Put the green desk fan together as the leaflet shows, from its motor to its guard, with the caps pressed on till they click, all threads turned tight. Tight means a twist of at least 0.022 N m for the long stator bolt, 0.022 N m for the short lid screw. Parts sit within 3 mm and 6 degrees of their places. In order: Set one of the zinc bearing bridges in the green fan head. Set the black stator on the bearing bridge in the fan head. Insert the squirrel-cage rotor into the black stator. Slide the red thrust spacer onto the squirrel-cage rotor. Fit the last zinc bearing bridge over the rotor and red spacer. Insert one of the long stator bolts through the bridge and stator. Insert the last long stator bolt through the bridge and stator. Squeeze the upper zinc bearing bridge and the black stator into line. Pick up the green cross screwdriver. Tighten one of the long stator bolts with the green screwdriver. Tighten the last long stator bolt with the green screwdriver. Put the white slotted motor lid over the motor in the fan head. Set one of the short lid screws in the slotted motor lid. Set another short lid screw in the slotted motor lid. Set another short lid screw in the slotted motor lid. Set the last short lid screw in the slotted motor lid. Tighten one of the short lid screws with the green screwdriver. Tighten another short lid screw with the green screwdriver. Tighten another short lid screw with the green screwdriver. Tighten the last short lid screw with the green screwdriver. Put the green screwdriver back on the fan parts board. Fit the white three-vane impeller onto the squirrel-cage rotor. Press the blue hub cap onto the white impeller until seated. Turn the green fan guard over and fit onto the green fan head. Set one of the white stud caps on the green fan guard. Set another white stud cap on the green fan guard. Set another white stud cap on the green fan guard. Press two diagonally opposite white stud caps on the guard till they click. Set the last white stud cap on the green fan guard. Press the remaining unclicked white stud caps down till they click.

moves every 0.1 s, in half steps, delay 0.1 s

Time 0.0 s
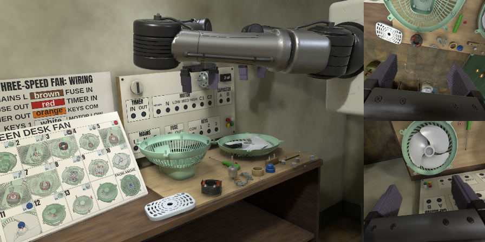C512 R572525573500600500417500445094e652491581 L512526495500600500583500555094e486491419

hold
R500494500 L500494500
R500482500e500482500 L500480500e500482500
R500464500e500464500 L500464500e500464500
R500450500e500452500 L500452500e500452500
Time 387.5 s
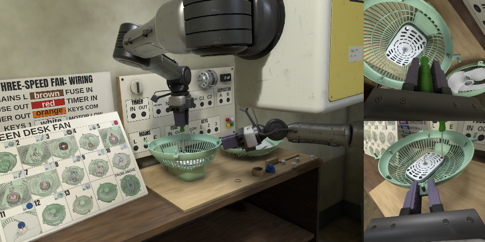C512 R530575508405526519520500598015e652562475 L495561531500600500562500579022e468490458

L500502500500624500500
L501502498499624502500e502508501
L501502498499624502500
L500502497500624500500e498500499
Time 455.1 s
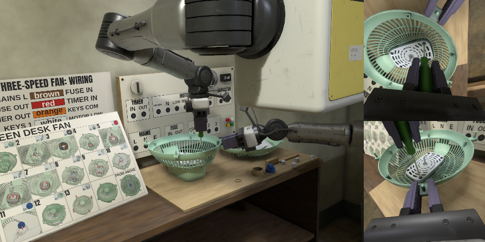C512 R530575508405526519520500598015e652561475 L511561508500600500530500405020e459484453

Re500498500 L499500502500378500500e505490504
L499502502500380500500
L499498502500380500500e505492504
Re500504503 L499498502500380500500
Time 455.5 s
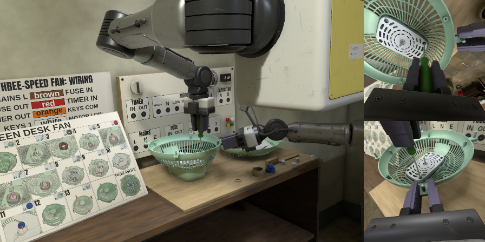C512 R530575508405526519520500598015e652561475 L511561508500600500592500462020e460482453

L497498500500378500500e503492502
Re500506500 L498500499500378500500
L500498500500380500500e504486501
Re502506501 L498504499500380500500
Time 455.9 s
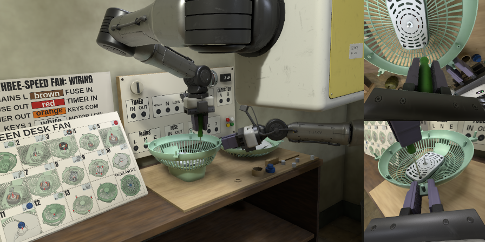C512 R530575508405526519520500598015e652563475 L511561508500600500588500547020e461481453

L498498499500378500500
L498498499500378500500
L498502499500380500500
L498500499500386500500e503488500
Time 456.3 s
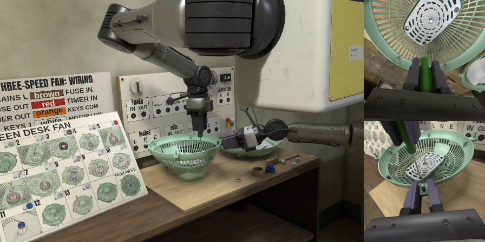C512 R530575508405526519520500598015e652562475 L510561508500600500521500598020e461479454

L500500500500420500500
L500498500500458500500
L500498500500484500500
hold
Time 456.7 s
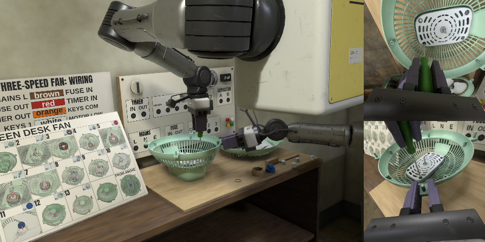C512 R530575508405526519520500598015e652563475 L510561508500600500472500596020e462477454

hold
L500502500
hold
L499504502
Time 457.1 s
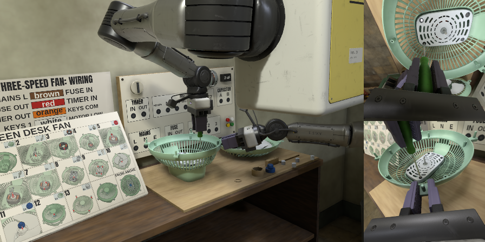C512 R530575508405526519520500598015e652563475 L510561508500600500471500596020e462477454

L499506502500508500500
L500504500500548500500
L500504500502594501500e496512499
L500504500500620500500
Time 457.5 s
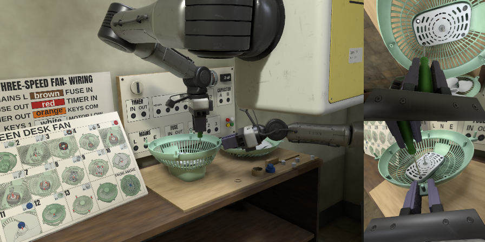C512 R530575508405526519520500598015e652562475 L510562508500600500504500600020e461479454

L502504501500626500500e497508498
Re500502500 L500504500500624500500
L501504498500624500500
L501504498500626500500
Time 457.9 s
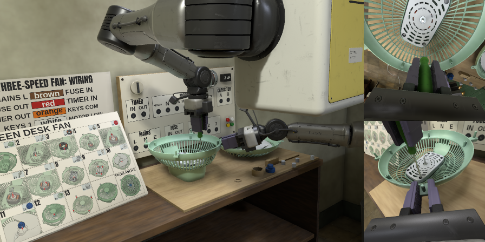C512 R530575508405526519520500598015e652562475 L510562508500600500580500559020e461480453

L502504501500616500500e497510498
Re500500503 L500504500498574499500
L501504498500530500500
L501504498500506500500
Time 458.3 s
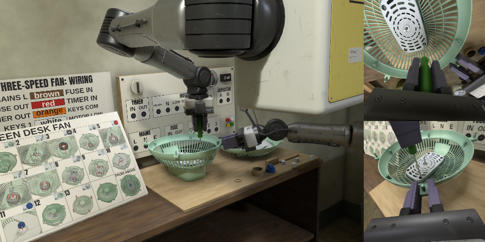C512 R530575508405526519520500598015e652562475 L511562508500600500600500508020e460481453

hold
hold
L501504498500550500500
L504504498500598500500
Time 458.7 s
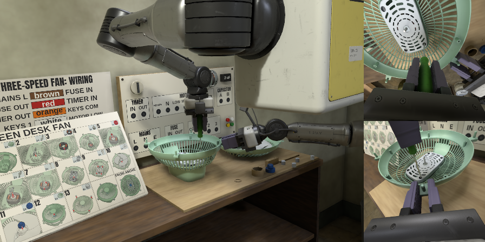C512 R530575508405526519520500598015e652562475 L511562508500600500600500495020e460482453

L504504498500622500500e498508499
L502504497500624500500
L501504496500626500500
L501504496499624502500e497504498
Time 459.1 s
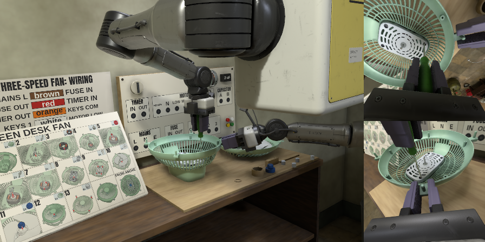C512 R530575508405526519520500598015e652562475 L511562508500600501560501420020e459484453

L501504496499624502500
L501504498497616500500
L500504497498576499500
Le502500501
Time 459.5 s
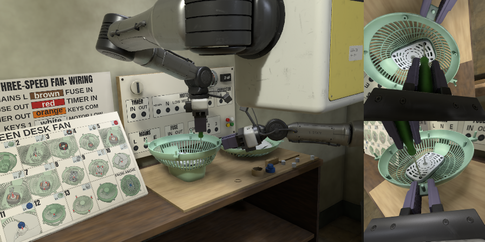C512 R530575508405526519520500598015e652562475 L511562508500600500488500401020e459485453

hold
L501504498
L501504498499508502500
L500504497499550502500
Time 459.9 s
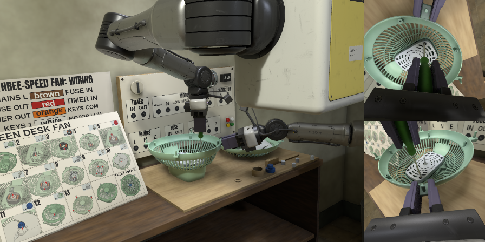C512 R530575508405526519520500598015e652562476 L511562508500600501484501401020e459484453

L500504497498594499500
L498504496498618499500e496508499
L499504494498624499500
L500504497499624502500e500502500
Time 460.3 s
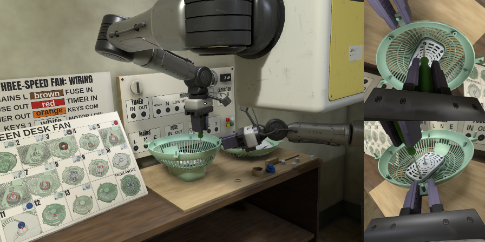C512 R530575508405526519520500598015e652562475 L511562508500600501420500440020e459485452

L500504497499624502500
L498504499497624500500e500502500
L498504496498616499500
L500504497498574499500
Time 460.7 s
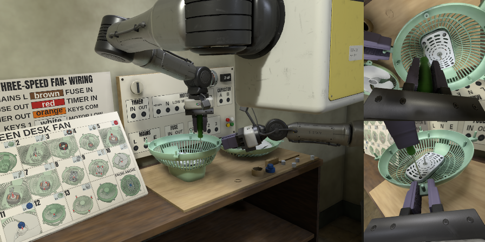C512 R530575508405526519520500598015e652562476 L510562507500600501403500522020e458485452

L500504497500530500500
hold
hold
L501500498497494500500
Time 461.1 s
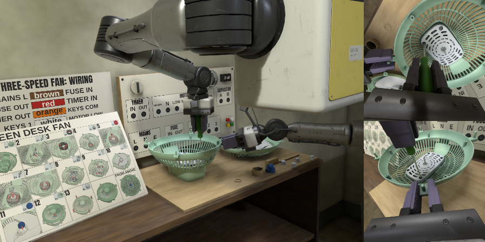C512 R530575508405526519520500598015e652562476 L510562507500600501406500535020e458486452

L501498498497480500500
L501496498498442499500e502494504
L501496498500404500500
L500498500500384500500e504494501
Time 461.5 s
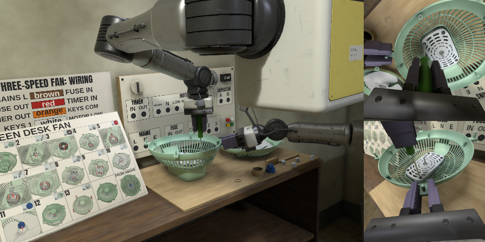C512 R530575508405526519520500598015e652561476 L511561507500600500400500497020e458485452

L503500500500380500500
L502500501500378500500e505494504
L502500501500380500500
L502500501500380500500e505496504
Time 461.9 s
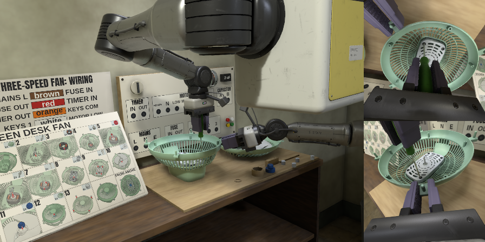C512 R530575508405526519520500598015e652561476 L511561507500600500438500422020e459484452

L500500500500378500500
Re500500500 L499498502500378500500e503492502
L499500502500380500500
L500500503500380500500e506494505
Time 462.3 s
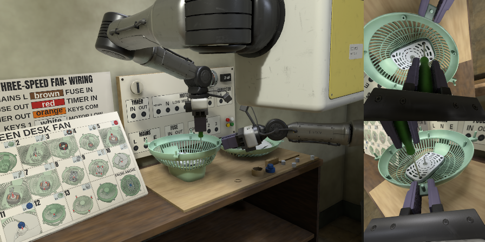C512 R530575508405526519520500598015e652561475 L511561507500600500520500402020e459483453

Re500504500 L500500503500378500500
L499498502500380500500e505494504
L497500500500380500500
L499498502500378500500e504488501
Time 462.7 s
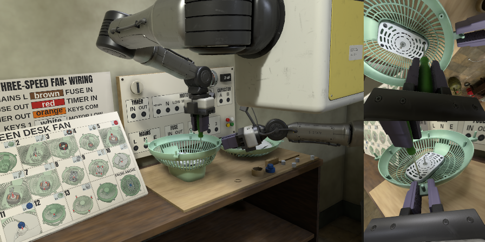C512 R530575508405526519520500598015e652561475 L511561508500600500588500452020e460482453

Re502504501 L499502502500378500500
L500498500500380500500
L500498500500380500500
L498504499500380500500
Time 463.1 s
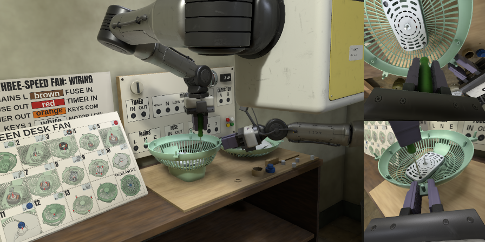C512 R530575508405526519520500598015e652562475 L511561508500600500593500536020e461480454

L496498499500378500500e502494501
L496498499501378498500
L498500499500380500500e503484500
L500502497500380500500
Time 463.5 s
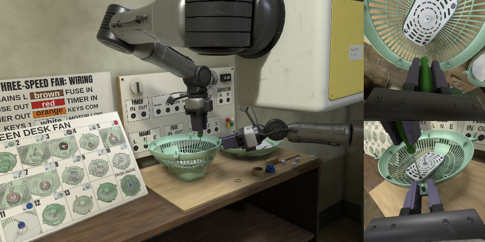C512 R530575508405526519520500598015e652562475 L510561508500600500532500595020e461478454

L501498498500386500500
L498498499500420500500
L500500500500458500500
L500500500500484500500
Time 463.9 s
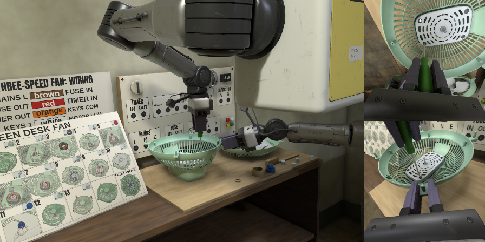C512 R530575508405526519520500598015e652562475 L510561507500600500474500596020e462477454

L500500500
hold
L500500500500500500500
hold
L499500502
L500502503
L500504503e505498504
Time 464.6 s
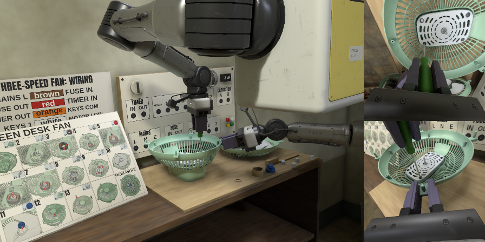C512 R530575508405526519520500598015e652562475 L510561508500600500471500596020e462477454

L502506501500508500500e506500505
L500504500500550500500e500504500
L500504500502594501500
L500504500502618501500e494514498
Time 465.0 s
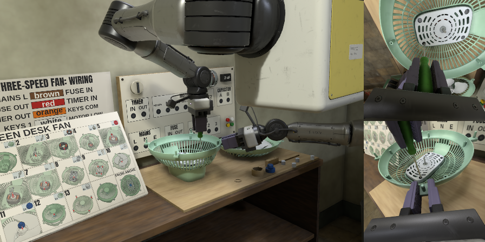C512 R530575508405526519520500598015e652562475 L510562508500600500494500600020e462478454

L500504500500624500500
L500504500500626500500e497510498
Re500508500 L502504501500626500500
L503504500500626500500
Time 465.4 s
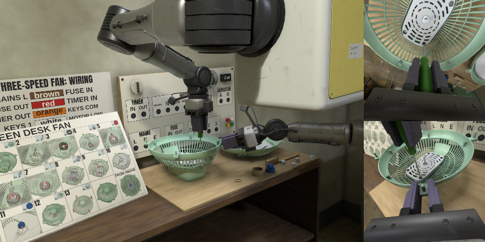C512 R530575508405526519520500598015e652563475 L510562508500600500573500568020e461480454

L503504500500616500500
L500504500500574500500
L498504499501530498500
hold
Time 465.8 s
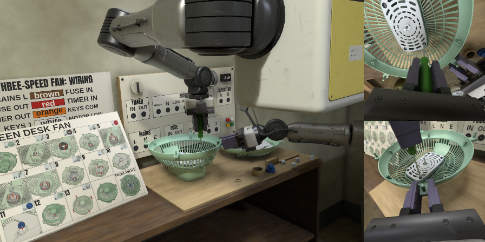C512 R530575508405526519520500598015e652562475 L511562508500600500600500509020e460482453

L500504500
L500504500500508500500
L503504500500550500500e503502502
L503504500500596500500
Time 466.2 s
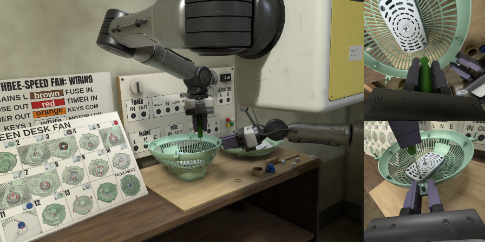C512 R530575508405526519520500598015e652562475 L511562508500600500600500502020e460482453

L504504498500620500500e500506500
L502504497500626500500
L502504497500628500500e498506499
L502504497501628498500
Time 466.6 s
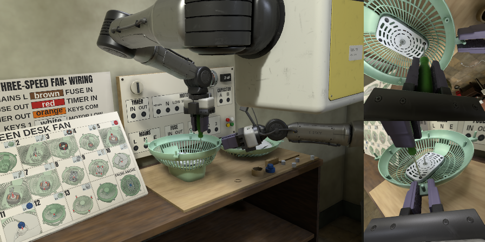C512 R530575508405526519520500598015e652562475 L511562508500600500569500428022e460483453

L502504497501628498492e495504496
L500504497500620500500
L500504497500576500500
L500502500500530500500
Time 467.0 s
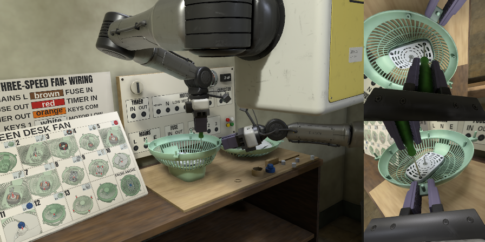C512 R530575508405526519520500598015e652563475 L511562508500600500492500400021e459484453

L501502498500508500492
hold
hold
hold
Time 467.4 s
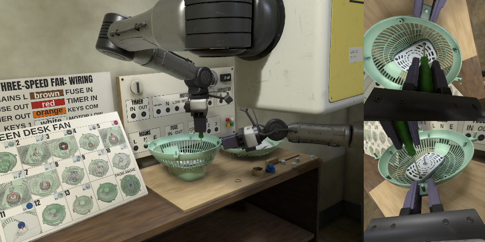C512 R530575508405526519520500598015e652563475 L511562508500600500487500401021e459484453

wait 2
L500502500500480500500
L500502500500460500500
L500496500500468500500
L500490500500480500500e503488502
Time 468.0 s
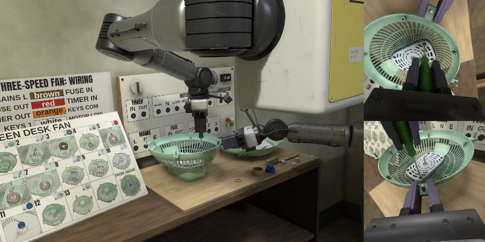C512 R530575508405526519520500598015e652563475 L511562508500600501503501400021e459484453

L500482500498454499500e503484502
L500476503498416499500e505482504
L499476504500396500500e503482502
L499484502500392500500e503484502
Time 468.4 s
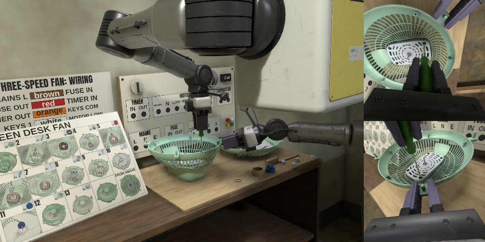C512 R530575508405526518519500598016e652561476 L511559508500600500544500410020e460481453

Re498508496 L492488497500392500500e497484498
L483490492500392500500e491486493
L471494485500392500500e481486485
L463496479500392500500e475484480
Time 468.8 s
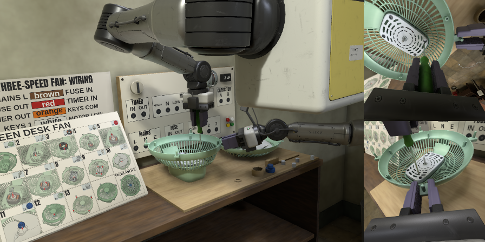C512 R530575508405526518519500598015e652561476 L509556507500600500594500467020e458477451

L459500475498392499500e468482472
L457498474500392500500
L465502477500396500500
L472506483500398500500e484490485
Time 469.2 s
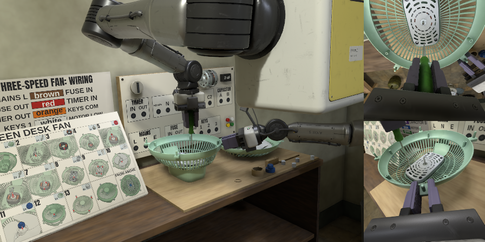C512 R530575508405526518519500598015e652561476 L501556501500600500590500543020e452474446

L483508492500396500500e493490492
L492508497500394500500e502496501
L497510498500392500500e503498502
L498510499500394500500e505496504
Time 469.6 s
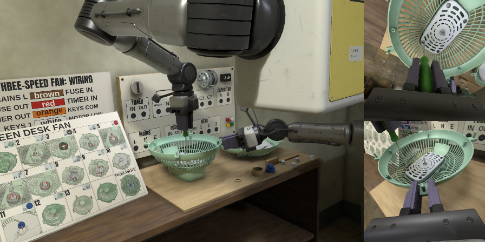C512 R530575508405526518519500598015e652561476 L498558499500600500537500593020e451473445

L500510500500408500500e505498504
L500508500500426500500e505498504
L500504500500450500500
L497500500500474500500
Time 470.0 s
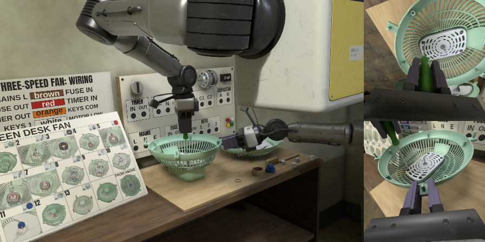C512 R530575508405526518519500598015e652562476 L498560499500600500476500597020e452473446

hold
L499500502500498500500
hold
hold
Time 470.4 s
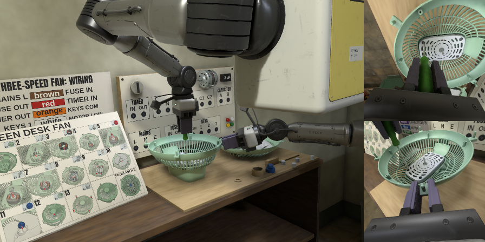C512 R530575508405526518519500598015e652562476 L498560499500600500469500595020e452473446

L497500498
L497502495
L495504496
L498506499500508500500
